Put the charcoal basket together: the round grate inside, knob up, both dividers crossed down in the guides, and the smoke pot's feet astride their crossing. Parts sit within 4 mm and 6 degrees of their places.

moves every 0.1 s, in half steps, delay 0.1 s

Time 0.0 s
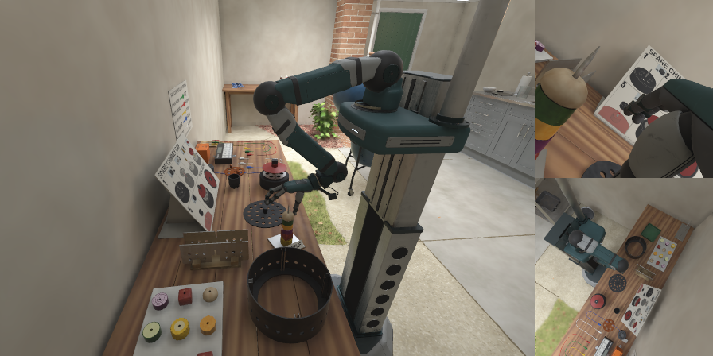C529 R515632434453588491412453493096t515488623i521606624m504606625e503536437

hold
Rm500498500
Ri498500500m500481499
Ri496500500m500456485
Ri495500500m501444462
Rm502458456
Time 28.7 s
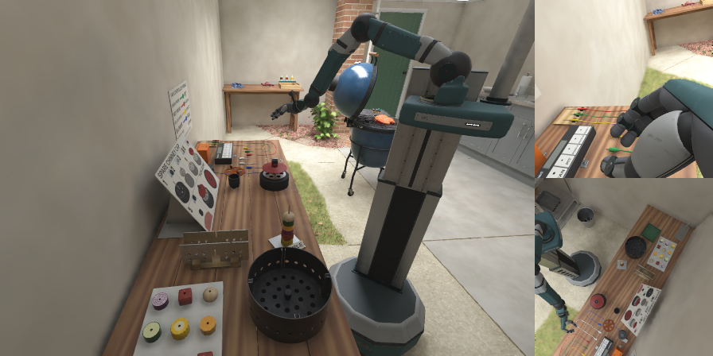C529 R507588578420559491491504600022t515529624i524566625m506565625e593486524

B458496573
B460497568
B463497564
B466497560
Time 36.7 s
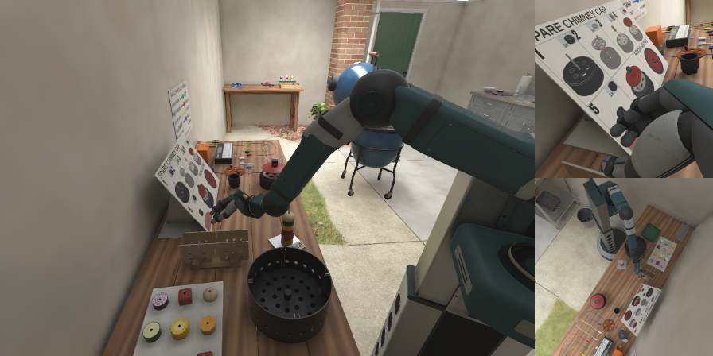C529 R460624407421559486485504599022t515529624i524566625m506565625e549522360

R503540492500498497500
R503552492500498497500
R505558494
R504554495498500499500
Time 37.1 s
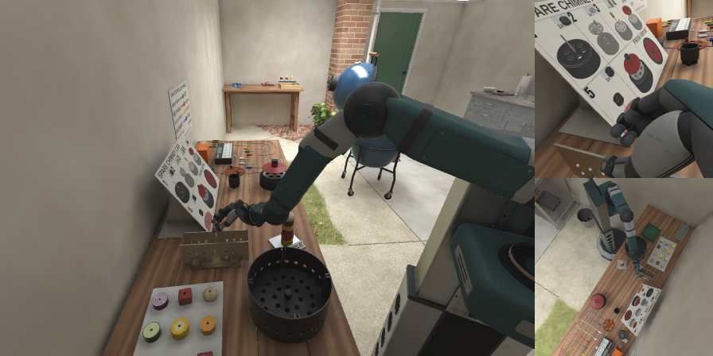C529 R461634406422560484484505599022t515529624i524566625m506565625e547529360

R501540498
R500528500
hold
hold
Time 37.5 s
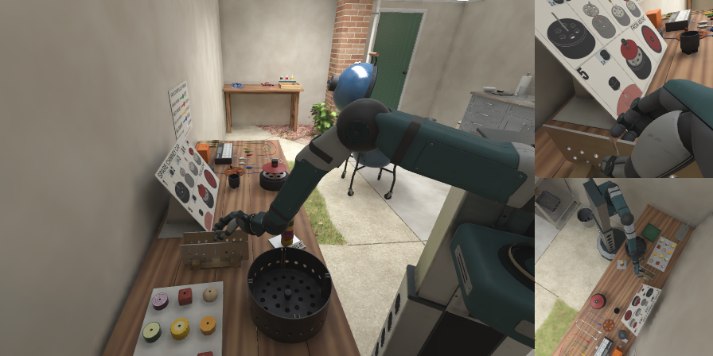C529 R461640405422560484484505599022t515529624i524566625m506565625e546534361

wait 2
Rt500504500i500496500m500496500
R500502500
Rt500504500i500496500m500495500
Rt500504500i500496500m500495500
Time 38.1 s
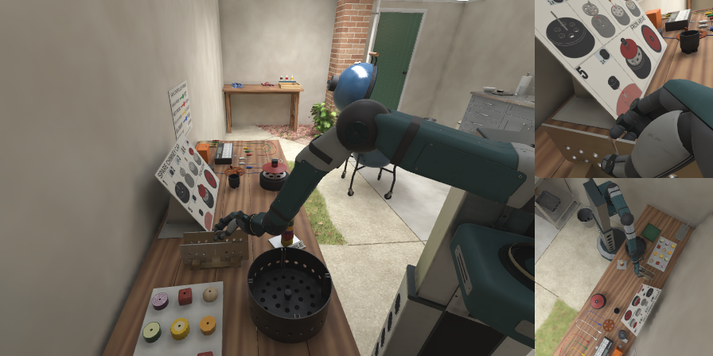C529 R461641405422560484484505599015t515532624i524562625m506562625e546534361

Ri500496500m500495500
Rt500503500i500496500m500495500
Rt500504500i500496500m500495500
Ri500496500m500495500
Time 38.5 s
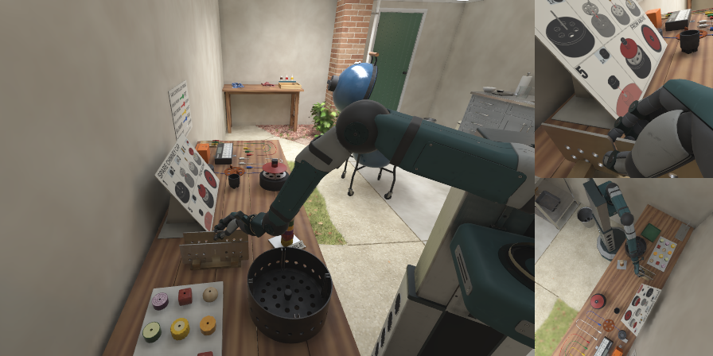C529 R461641405422560484484505599007t516535624i524558625m506556625e546534361

Rt499504500i500495500m500495500
Rt499504500i500495500m500499500
Rt500501500i500498500m500499499
Rt501505498i499499499m500497498
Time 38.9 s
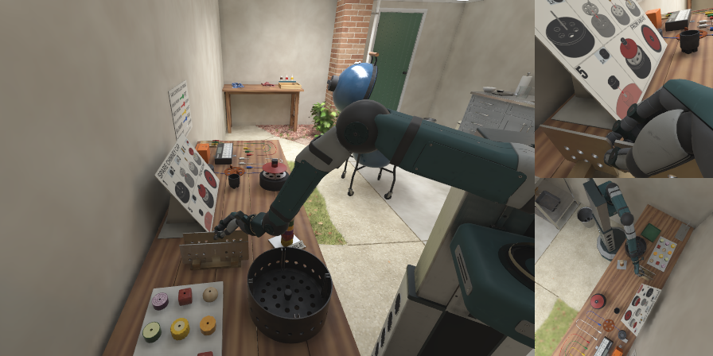C529 R461640405422560484484505599001t515538625i524553626m506553626e546534361

Rt501509496i499498498m499494497
Rt501512496i499496498m499493497
hold
hold
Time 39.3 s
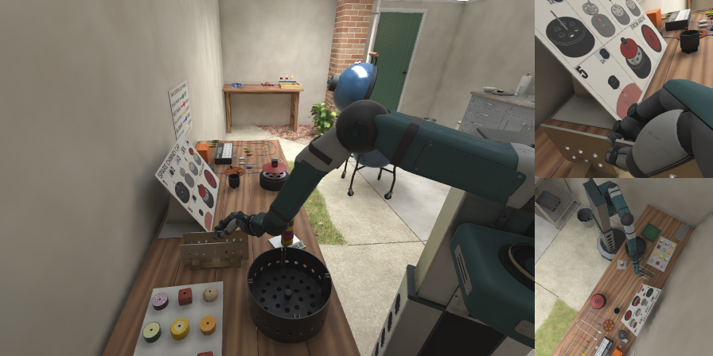C529 R461641406422560484484505599000t515539624i524553625m506553625e546534361

R501490498
R501476498
R500452500
R500430500
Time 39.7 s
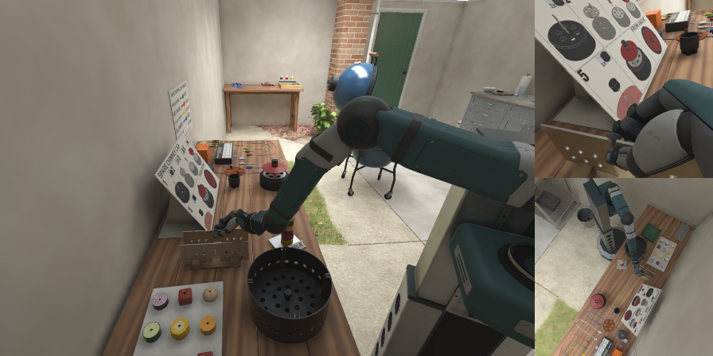C529 R461636406422561484484505599000t515539624i524553625m506553625e547530361

R500408500
R499398494
R493406472500496500500
R486422445500490500500
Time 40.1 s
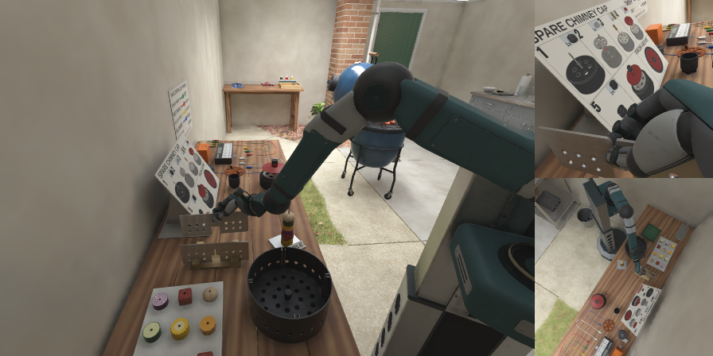C529 R461617404422560483483505598000t515539624i524553625m506553625e551514357

R478452419501486498500
R474476404503484500500
R471492394502482501500
R470496392502482501500
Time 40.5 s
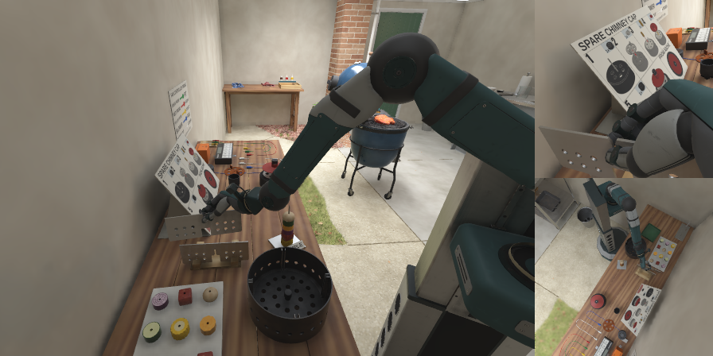C529 R456611385424561476472504596000t515539624i524553625m506552625e551508348

R472498393500482500500
R472498393500482500500
R472498393502480501500
R472498393502480501500
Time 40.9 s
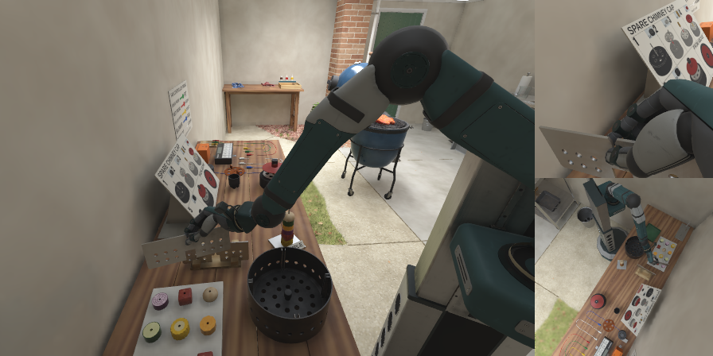C529 R451611363428561466460503591000t515539624i524553625m506552625e548507339

R473498391502480501500
R473498391500480500500
R472498393500482500500
R472498393500482500500
